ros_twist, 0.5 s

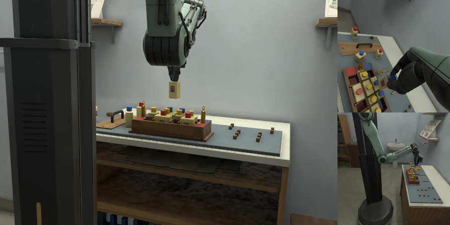R 140 539 223, 1 0 -100, -28 96 0, 6, tips 19 38 148, 22 72 150, 8 54 76, -14 51 68. Base. Camera 113 -706 327, 1 98 -19, 100 0 3

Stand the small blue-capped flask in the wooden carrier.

twist: {linear: {x: -0.114, y: 0.048, z: -0.087}, angular: {x: 0.00, y: 0.01, z: 0.43}}
gripper: {position: 0.000}
thumb: {thumb_x: 0.000, thumb_y: 0.000, thumb_z: 0.000}
index: {index_x: 0.000, index_y: 0.000, index_z: 0.000}
middle: {middle_x: 0.000, middle_y: 0.000, middle_z: 0.000}
ring: {ring_x: 0.000, ring_y: 0.000, ring_z: 0.000}
cmd_vel: {linear: {x: 0.000, y: 0.000}, angular: {z: 0.000}}
